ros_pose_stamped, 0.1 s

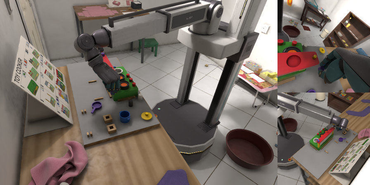R 758 107 957, 1 0 -100, -47 88 -1, 10, tips 16 36 122, 23 61 122, 6 60 123, -8 28 66, -17 31 57. Base. Camera 1079 712 1473, -49 -62 -61, -81 59 4
pose: {position: {x: 0.7581, y: 0.1070, z: 0.9573}, orientation: {x: -0.243, y: 0.970, z: -0.003, w: 0.003}}
gripper: {position: 0.0098}
thumb: {thumb_x: 0.0157, thumb_y: 0.0358, thumb_z: 0.1218}
index: {index_x: 0.0232, index_y: 0.0612, index_z: 0.1224}
middle: {middle_x: 0.0058, middle_y: 0.0602, middle_z: 0.1226}
ring: {ring_x: -0.0079, ring_y: 0.0283, ring_z: 0.0656}
little: {little_x: -0.0169, little_y: 0.0307, little_z: 0.0571}
base: {forward: 0.0000, left: 0.0000, turn_left: 0.000}

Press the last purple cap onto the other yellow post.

pose: {position: {x: 0.7568, y: 0.1060, z: 0.9891}, orientation: {x: -0.132, y: 0.991, z: 0.001, w: 0.001}}
gripper: {position: 0.0000}
thumb: {thumb_x: 0.0167, thumb_y: 0.0527, thumb_z: 0.1149}
index: {index_x: 0.0221, index_y: 0.0536, index_z: 0.1206}
middle: {middle_x: 0.0056, middle_y: 0.0511, middle_z: 0.1189}
ring: {ring_x: -0.0079, ring_y: 0.0282, ring_z: 0.0631}
little: {little_x: -0.0166, little_y: 0.0309, little_z: 0.0573}
